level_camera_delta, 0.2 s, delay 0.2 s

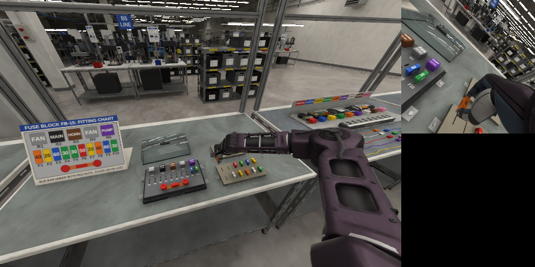R 86 495 472, 1 100 0, -25 0 97, 13, tips 14 21 104, 12 57 105, 6 37 55, -8 34 49, -18 33 45. Base. Head -14 35. Camera 598, 0 58 81, 100 0 0

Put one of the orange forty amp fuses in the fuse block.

R408500480500500500487t502529489i505472487m500501498r500502498l500500499 B500500500 E499500
